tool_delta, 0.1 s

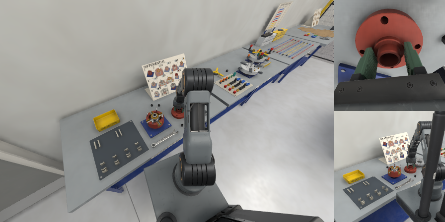R 97 666 563, 0 100 1, 95 0 -32, 52. Base. Camera 1564, 0 77 63, 100 0 0

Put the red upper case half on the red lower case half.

R500500502500500500460
